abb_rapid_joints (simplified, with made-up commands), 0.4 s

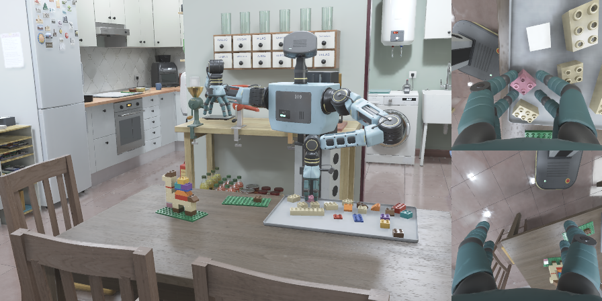R joints 101 89 -65 133 117 -116 -40, 292 -319 334, 0 0 -100, 0 100 0, 112, tips 19 -66 131, 19 66 131, -19 66 131, -19 -66 131. L joints 39 69 -68 131 -119 82 87, 326 236 30, 0 0 -100, 89 45 0, 27, tips 19 21 132, 19 -21 131, -19 -21 132, -19 22 132. Torso joints 656. Camera 1879 1183 609, -72 -66 -21, -67 74 -2
T_ROB_R: MoveAbsJ [101.0,88.6,-64.7,132.8,116.7,-115.6,-39.5], v10, fine, tool0;
T_ROB_R: g_MoveTo 111.7;
T_ROB_R: Set_thumb [18.6,-65.9,131.1];
T_ROB_R: Set_index [18.6,65.7,131.2];
T_ROB_R: Set_middle [-18.6,65.7,131.2];
T_ROB_R: Set_ring [-18.6,-65.7,131.2];
T_ROB_L: MoveAbsJ [39.5,69.2,-67.5,131.0,-119.4,82.1,87.4], v10, fine, tool0;
T_ROB_L: g_MoveTo 26.7;
T_ROB_L: Set_thumb [18.6,21.5,131.8];
T_ROB_L: Set_index [18.6,-21.4,131.2];
T_ROB_L: Set_middle [-18.6,-21.2,131.6];
T_ROB_L: Set_ring [-18.6,21.5,131.5];
Set_torso [655.9];

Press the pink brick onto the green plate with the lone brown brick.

T_ROB_R: Set_thumb [18.6,-65.8,131.2];
T_ROB_L: MoveAbsJ [39.7,68.7,-67.3,128.9,-119.0,81.7,85.8], v30, fine, tool0;
T_ROB_L: Set_thumb [18.6,21.5,131.9];
T_ROB_L: Set_index [18.6,-21.3,131.3];
T_ROB_L: Set_ring [-18.6,21.9,131.7];
